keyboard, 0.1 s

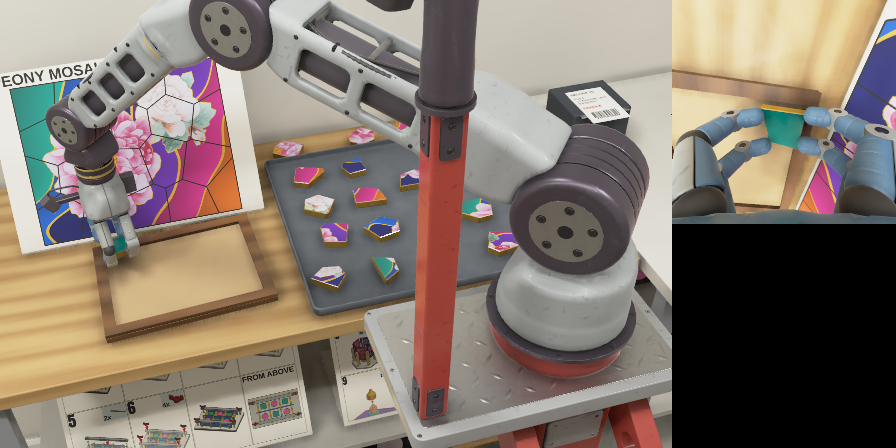R -394 867 1023, -1 100 0, -47 -1 89, 39, tips 18 -27 130, 18 28 130, -18 22 130, -18 -22 130. Base. Camera 903, -2 63 78, 100 4 0

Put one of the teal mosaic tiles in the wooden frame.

> f3 x15
